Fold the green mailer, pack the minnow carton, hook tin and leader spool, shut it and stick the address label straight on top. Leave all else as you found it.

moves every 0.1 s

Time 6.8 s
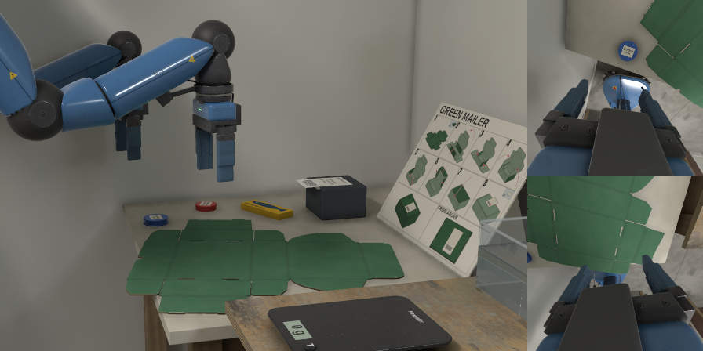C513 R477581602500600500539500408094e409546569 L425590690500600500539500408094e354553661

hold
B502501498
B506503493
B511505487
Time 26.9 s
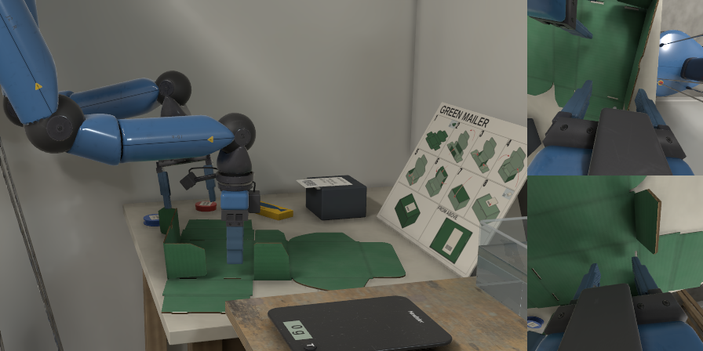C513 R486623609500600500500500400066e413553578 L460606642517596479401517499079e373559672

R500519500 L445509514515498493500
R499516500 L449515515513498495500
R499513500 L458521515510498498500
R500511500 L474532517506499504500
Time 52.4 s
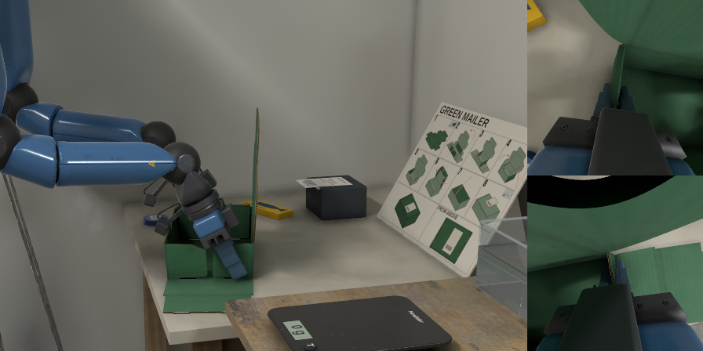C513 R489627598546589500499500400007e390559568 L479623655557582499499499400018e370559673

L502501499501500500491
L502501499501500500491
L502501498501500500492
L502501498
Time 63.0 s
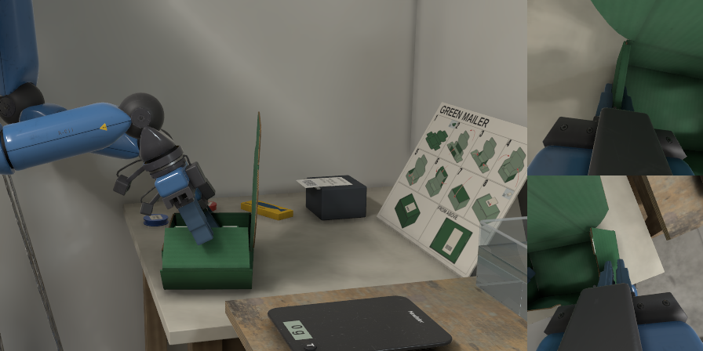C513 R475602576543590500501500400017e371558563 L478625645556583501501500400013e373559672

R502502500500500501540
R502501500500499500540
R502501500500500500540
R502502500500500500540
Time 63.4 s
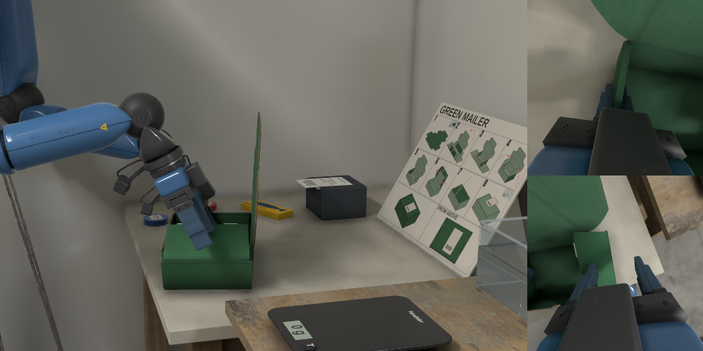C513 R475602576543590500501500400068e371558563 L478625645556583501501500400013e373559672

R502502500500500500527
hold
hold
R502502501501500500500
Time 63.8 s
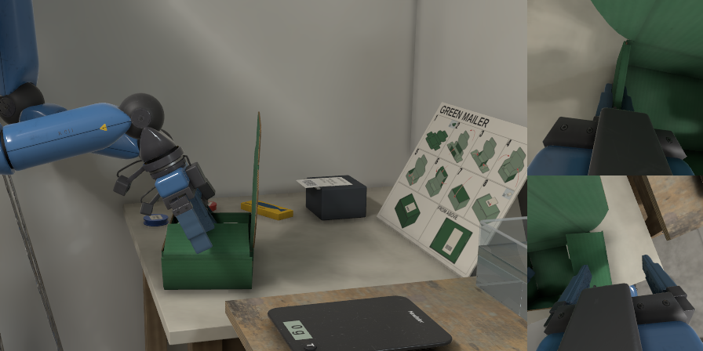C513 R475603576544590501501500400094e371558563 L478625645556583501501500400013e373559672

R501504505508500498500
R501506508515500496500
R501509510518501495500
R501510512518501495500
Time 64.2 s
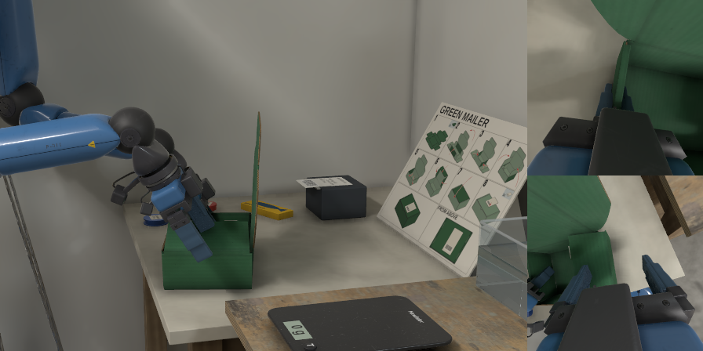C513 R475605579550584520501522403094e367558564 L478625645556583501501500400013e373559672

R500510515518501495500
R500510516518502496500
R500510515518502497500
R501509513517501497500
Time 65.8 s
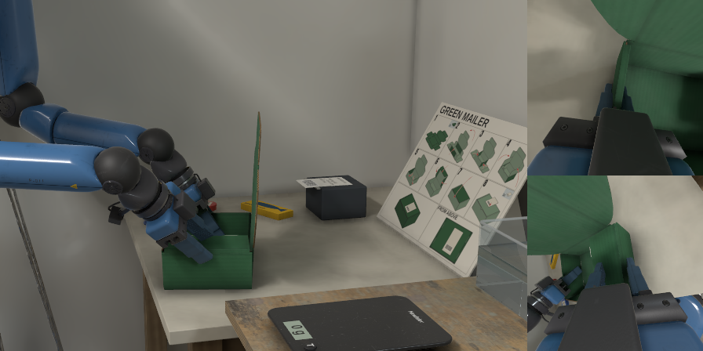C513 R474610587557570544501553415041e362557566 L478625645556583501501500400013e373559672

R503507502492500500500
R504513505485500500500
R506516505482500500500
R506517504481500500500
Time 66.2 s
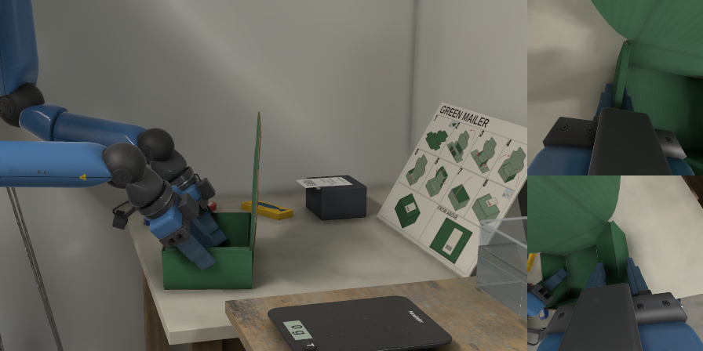C513 R475614589557576531501537407041e364557563 L478625645556583501502500400013e373559672

R507518503481500499500
R507518502482500499500
R508517501482500500500
R507516500483500500488
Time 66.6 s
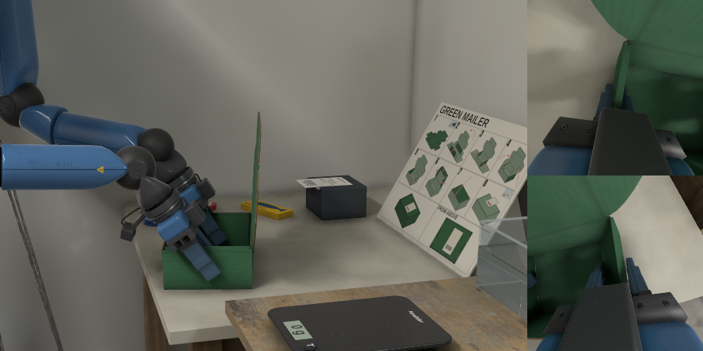C513 R478622590557582506501507400040e370558561 L478625645556583501502500400013e373559672

R506509497489500500500
R503503493
R502501493499500500500
hold
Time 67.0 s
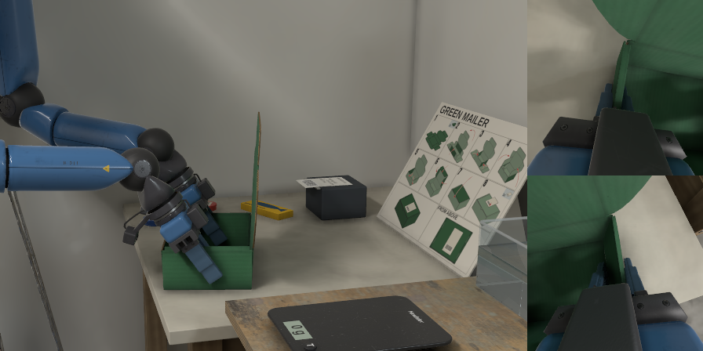C513 R478623589557582501502501400033e372558561 L478625644556583500501499400013e373559672

R503500495499500499467
hold
hold
R502501500500500499500
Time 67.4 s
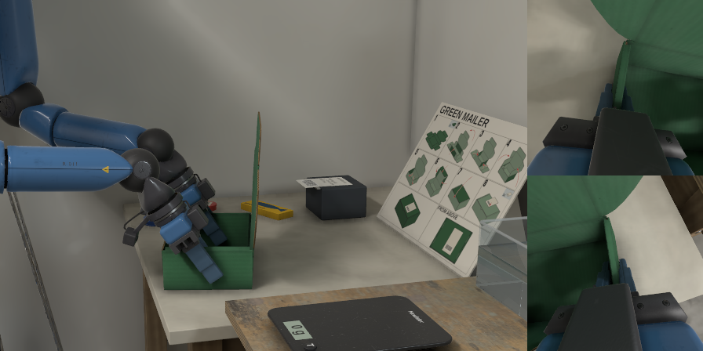C513 R478623588557582501502501400017e372558561 L478625644556583501502500400013e373559672

R502500499
R502499498
R502499498
hold
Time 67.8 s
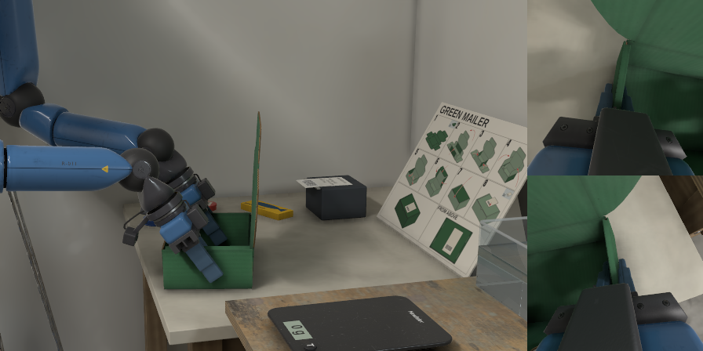C513 R478623587557582501501500400015e371558561 L478625644556583500502499400013e373559672

hold
hold
R502505500500500500504
R502509500
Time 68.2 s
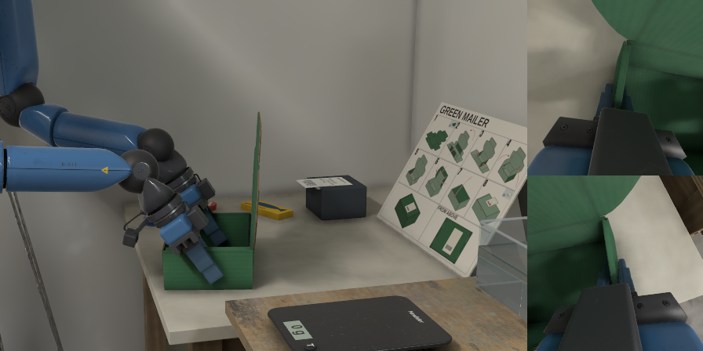C513 R479623587558582501501501400014e372558561 L478625644556583501502500400013e373559672

R501512500
R501516500
R501520500
R501522500
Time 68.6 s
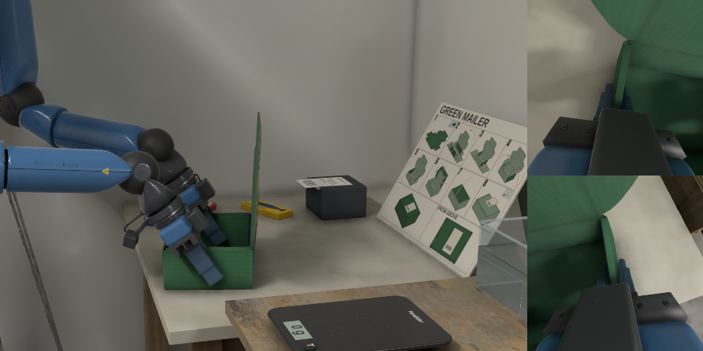C513 R478624587557582500501500400015e372558561 L478625644556583501502500400013e374559672

hold
R502519501
hold
hold
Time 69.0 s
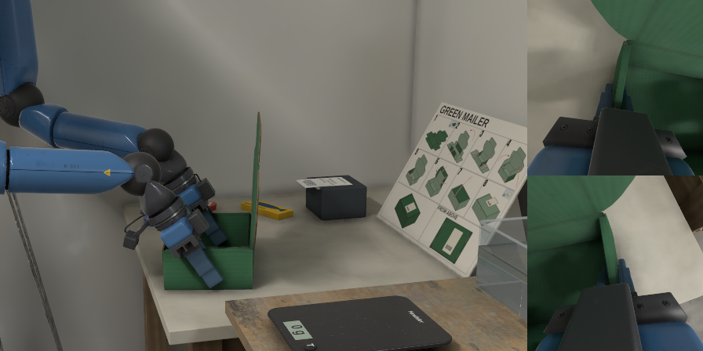C513 R478625587556583501501500400014e373558562 L478625644556583501502500400013e374559672

R502517501500499498520 L500512502500499498521
hold
hold
R502516500500500497500
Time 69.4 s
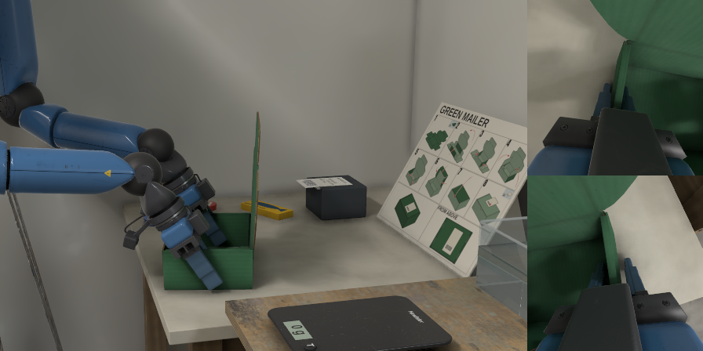C513 R478626587555584502502501400034e373559562 L478625644555583501502500400025e374559672

hold
hold
R503516497495501496500 L500512504504500498500
R503515494489501496500 L501514508511500498500
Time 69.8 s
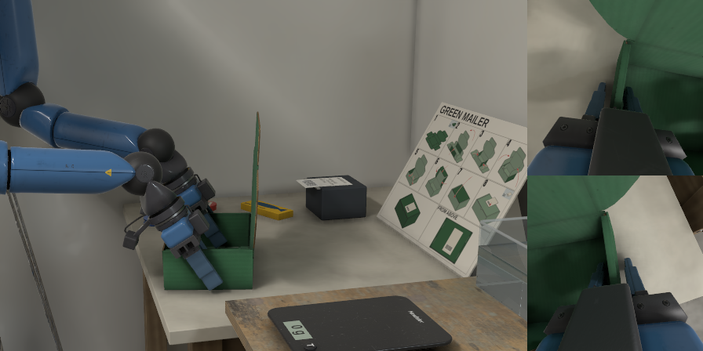C513 R478626587554584499503497400034e374559562 L478626645555584504502504400034e374559672

R503515494488501496500 L501515508512500497500
R503515496 L501514506507500497500
hold
hold
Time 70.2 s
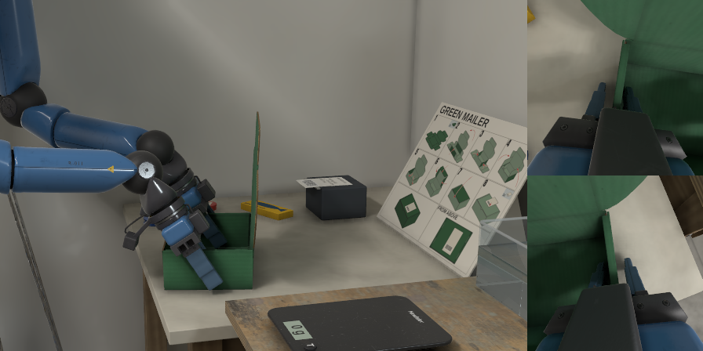C513 R478626586555584493504490401034e375559562 L478626646555583510501511401034e376559671

R492490498 L490491503
R481466497 L480466503
R478447498 L478446501
R475446498499501496500 L475445499
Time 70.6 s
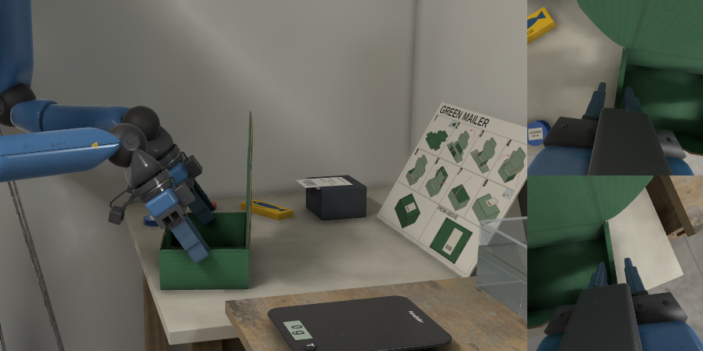C513 R471610586556582492502488401034e366558557 L471610647556582511501512401034e367559675

R482465499 L482465499
R493488499 L494488500
hold
hold
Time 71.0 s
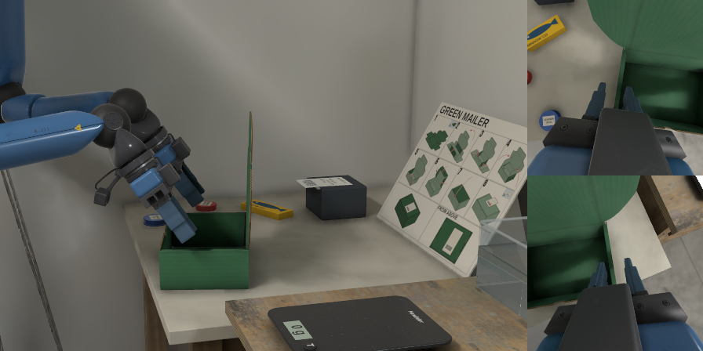C513 R467604585558581491501488401034e362556555 L467604646557581511502512401034e363559677

hold
hold
R497499501 L497500500
R496499501 L496500500
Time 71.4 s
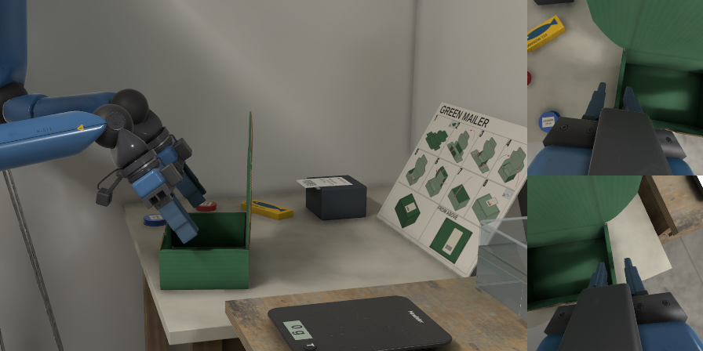C513 R467604586558581491501488401034e363556555 L467604647557581511502512401034e363559677

hold
hold
hold
hold
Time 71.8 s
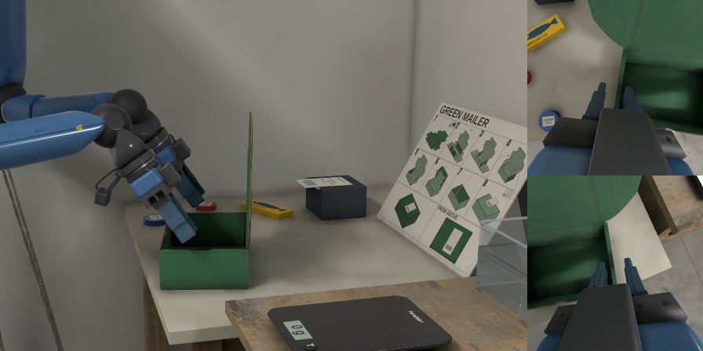C513 R467604586558581491501488401034e362556554 L467604647557581511502512401034e363559677

B507501500
B517504501
B525506502
B529507502
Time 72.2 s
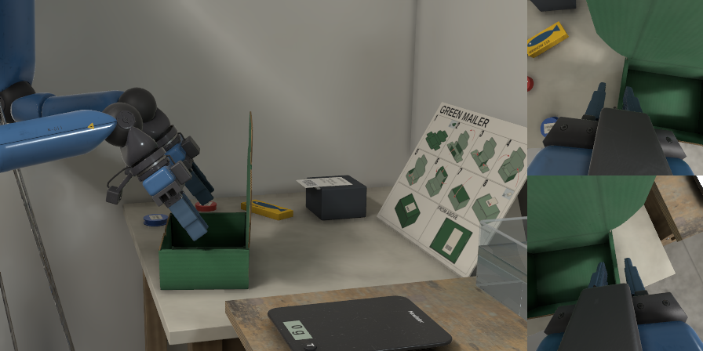C513 R474604588558581491502488401034e368556556 L473604649557581511502513401034e369559679

B528506501
B522505501
B511503501
hold
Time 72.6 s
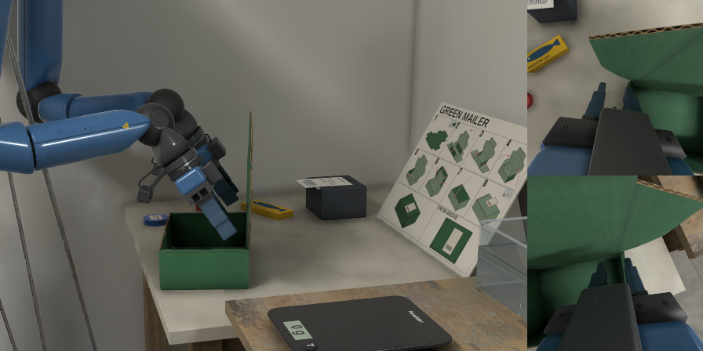C513 R484605592557582491502488401034e378556560 L484605653556582511502512401034e378559683

L493496498
hold
hold
hold
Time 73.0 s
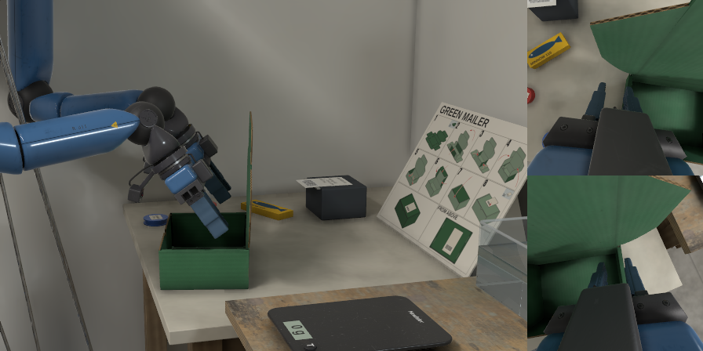C513 R481604591558581491502488401034e377556559 L481604652557581512502512401034e377559682

hold
hold
hold
hold
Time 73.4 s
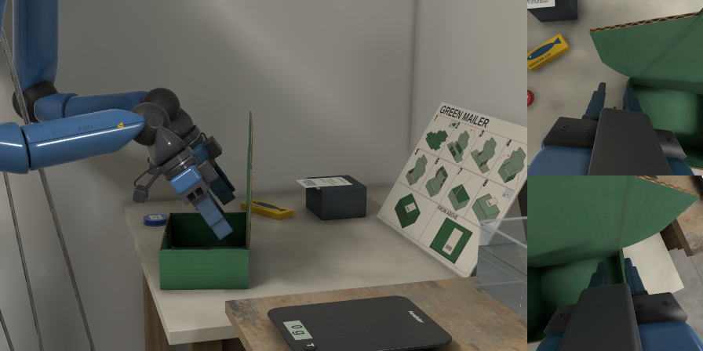C513 R483604592558581491502488401034e378556560 L482605653557582511502512401034e378559683

R499499496 L500499503500501501537
R502500481 L510500522502509506500
R506500464 L519502543503517511500
R507500456 L522505552504520513500
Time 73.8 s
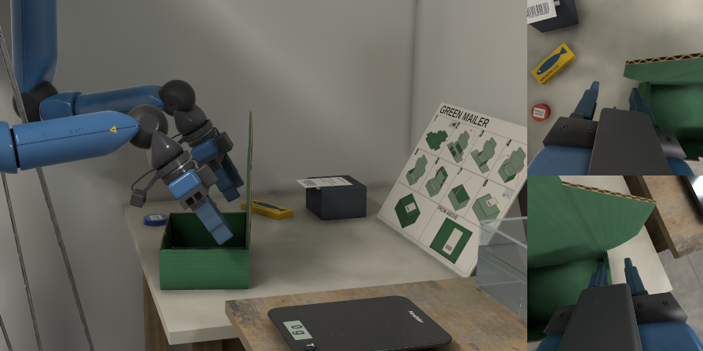C513 R483604581558581492502488401034e374555562 L487605665549587505484515402064e379559680

R505500458 L522506553504521513500
R503500474 L521506553504521513500
L521507554505521513500
L520508554505521514500
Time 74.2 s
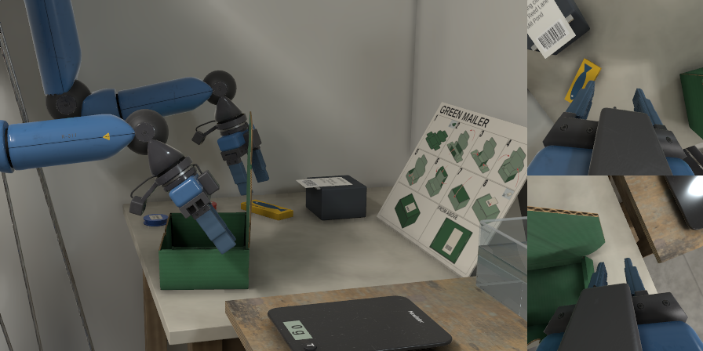C513 R484604572558581492502488401034e371555567 L497608688531595498451514414071e397559679

L520508554505521514500
R500500500 L520509554505521514500
L520510554505521513500
L518509551504520512500
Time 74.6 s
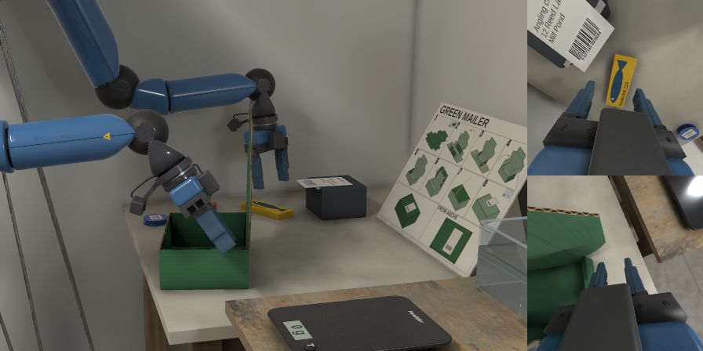C513 R484604572558581491502488401034e371555567 L506613712510599497425506434071e421552688

L516508547504518512500
L511505533503513508500
L505502514
hold
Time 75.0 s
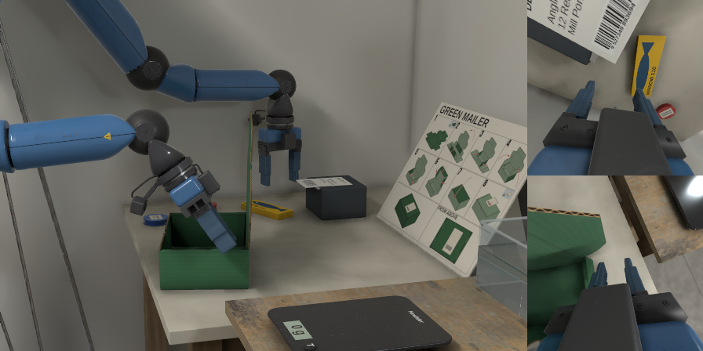C513 R485604572558581491502488401034e371555567 L510615723500600499415500447071e436543696

L499499498501500500500
hold
hold
hold
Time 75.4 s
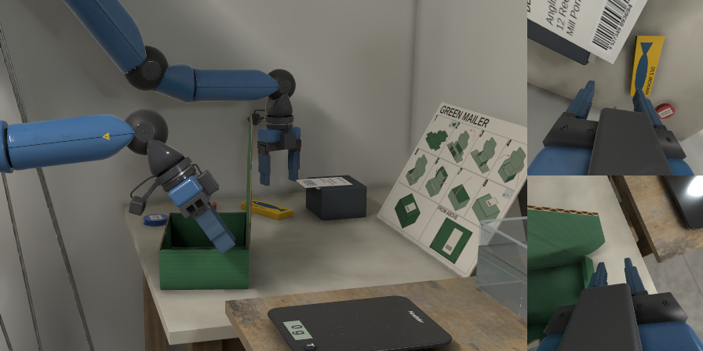C513 R484604571558581491502488401034e371555567 L510614723500600500415500447071e436543696

L501501501
R502500501
L501500500
hold
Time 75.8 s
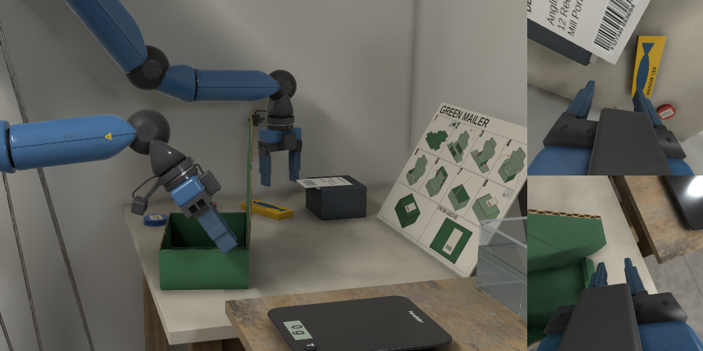C513 R485604572558581491502488401034e372555567 L510615723500600500415500447071e436542696

hold
hold
L492500486500495500500
L484500473500490500500
L480500467500489500500
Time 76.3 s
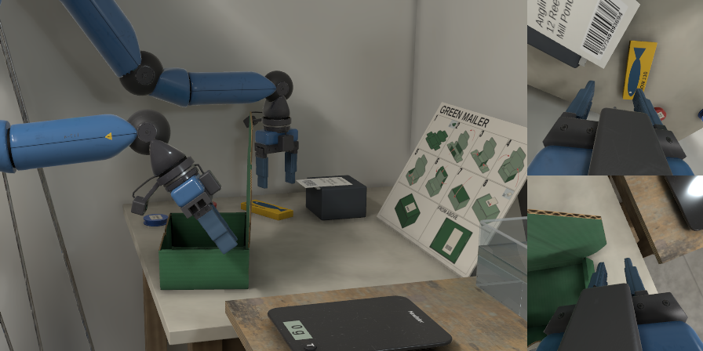C513 R485604572558581491502488401034e372555567 L507615717500600500420500441071e432546692

L482499468500489500500
L489500480
hold
L500501500
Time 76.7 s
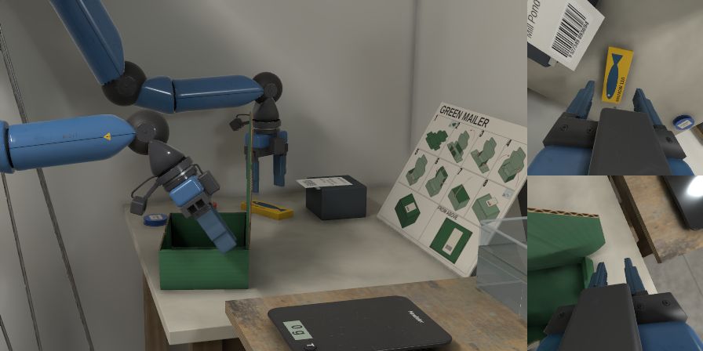C513 R485604572558581491502488401034e372555567 L502614709501600500426501433071e425550688

hold
L500503500500499500496
L499519498
L498534497500499501500
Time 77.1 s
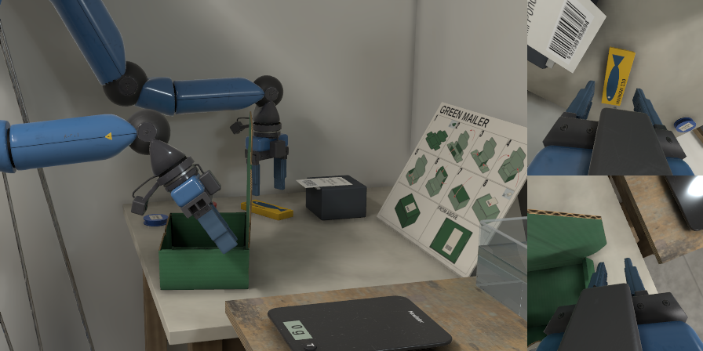C513 R485604572558581491502488401034e372555567 L502618709500600500426500432067e425550688

L498532497500499501496
L500522499
L500511501500500499497
hold
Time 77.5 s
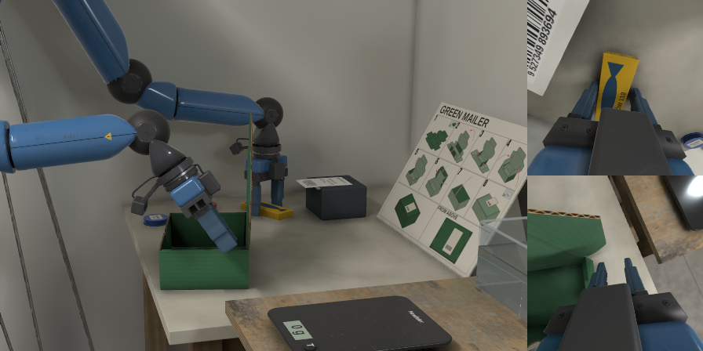C513 R485604572558581491502488401034e372555567 L502629708500600500427500432060e427549688

hold
L500499499500500500496
hold
L500500500500500500496
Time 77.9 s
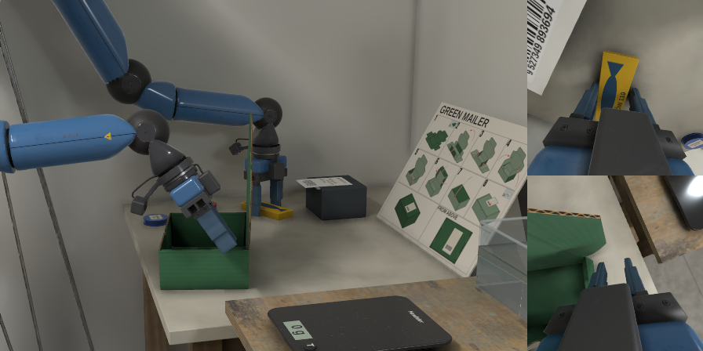C513 R485604572558581491502488401034e372555567 L502629708500600500427500432056e427549688

hold
L500500500500500500496
L500499500
L500499500500500500496
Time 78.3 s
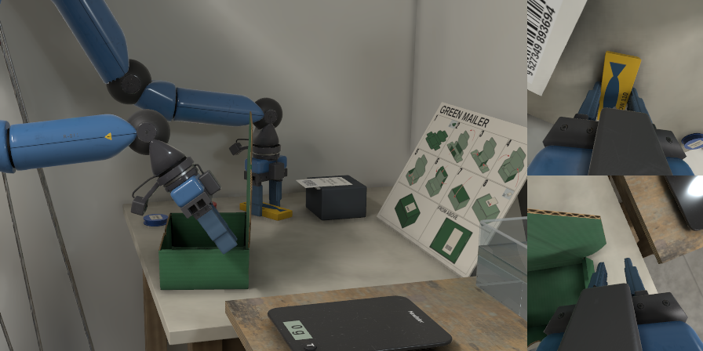C513 R485604572558581491502488401034e372555567 L502629708500600500427500432048e427549688

hold
hold
L500500500500500500506
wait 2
L495479493500502500500
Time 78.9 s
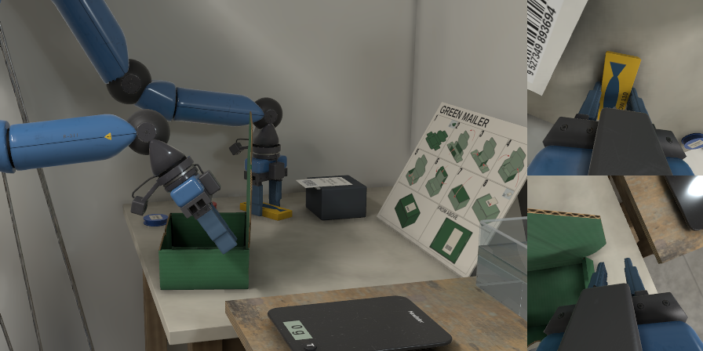C513 R485604572558581491502488401034e372555567 L501628708500600500427500432047e427549688

L488460484500504500500
L477464469500508500500
L467476456499512501500
L463482450499513501500
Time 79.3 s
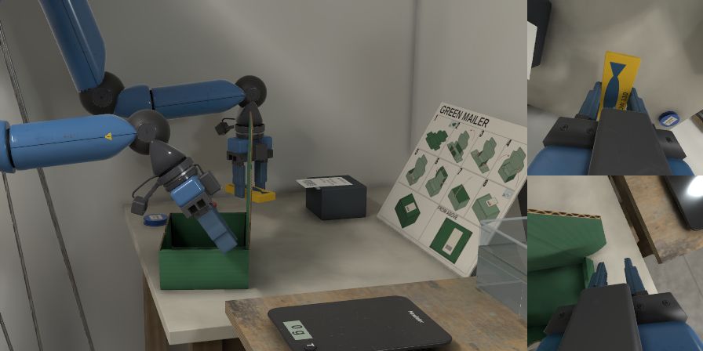C513 R485604572558581491502488401034e372555567 L490614693500600500418500443047e414555682

L463484449500513500500
L466486448500514500500
L471487446499514501500
L479490442499514501500
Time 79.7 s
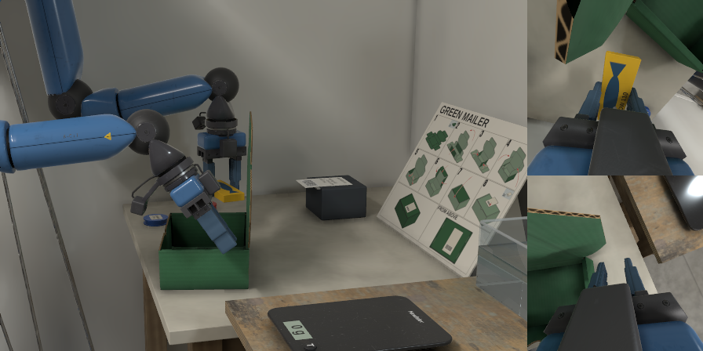C513 R485604572558581491502488401034e372555567 L476608670500600500408500460047e398558677

L486493438499514501500
L489495436499513500500
L490497436499513500500
L491499436499514500500
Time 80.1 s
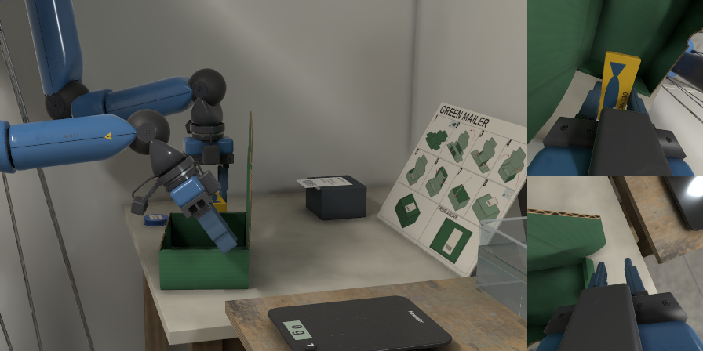C513 R485604572558581491502488401034e372555567 L471606643500600500402500480047e398558674

L491501436499514500500
L491505439499513500500
L492510445499512500500
L495520463499508501500
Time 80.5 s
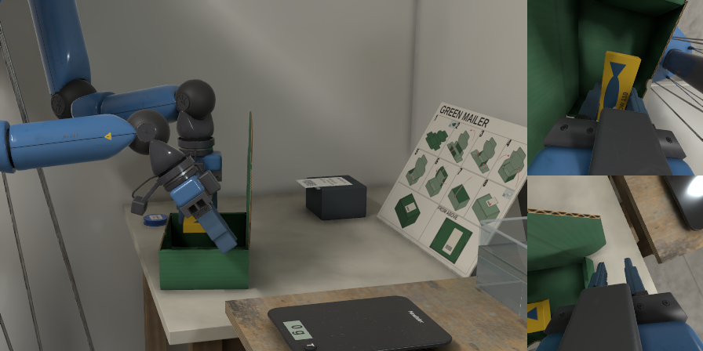C513 R485604572558581491502488401034e372555567 L467609619500600500400500498047e403557667

L497530482
L499538493
L499539498500500499500
L500528500
